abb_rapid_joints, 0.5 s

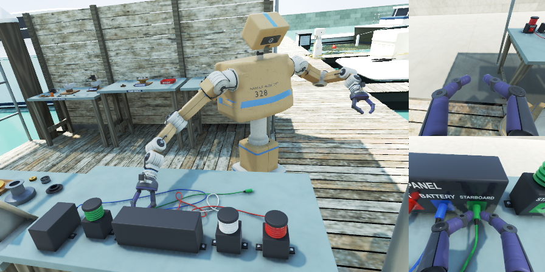R joints -26 48 44 66 -24 -13 143, 275 -836 905, 62 -55 -56, -67 -75 0, 8, tips 0 -13 144, 0 11 146. L joints -21 59 34 120 -54 4 155, 405 370 1069, 72 -51 -47, -58 -81 -1, 23, tips 0 20 146, 0 -19 146. Torso joints 569. Base. Camera 1089 -943 1562, -81 42 -41, 49 87 -8
T_ROB_R: MoveAbsJ [-25.8,47.7,43.8,65.9,-24.3,-12.5,142.7], vmax, fine, tool0;
T_ROB_R: g_MoveTo 8.2;
T_ROB_R: Set_thumb [0.0,-13.3,144.3];
T_ROB_R: Set_index [0.0,11.5,145.7];
T_ROB_L: MoveAbsJ [-21.1,59.4,34.1,119.7,-54.2,4.5,154.7], vmax, fine, tool0;
T_ROB_L: g_MoveTo 22.7;
T_ROB_L: Set_thumb [0.0,20.2,145.7];
T_ROB_L: Set_index [0.0,-19.2,146.2];
Set_torso [569.3];
Set_base [0.0,0.0,0.0];

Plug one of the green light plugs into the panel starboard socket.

T_ROB_R: MoveAbsJ [-27.7,47.9,46.0,67.9,-26.2,-12.6,143.6], vmax, fine, tool0;
T_ROB_R: g_MoveTo 16.5;
T_ROB_R: Set_thumb [0.0,-17.9,144.6];
T_ROB_R: Set_index [0.0,15.2,146.0];
T_ROB_L: MoveAbsJ [-21.0,59.4,34.0,119.8,-54.2,4.3,154.8], vmax, fine, tool0;
T_ROB_L: g_MoveTo 22.3;
T_ROB_L: Set_thumb [0.0,19.4,146.4];
T_ROB_L: Set_index [0.0,-19.3,146.2];
Set_base [-0.1,0.1,0.0];
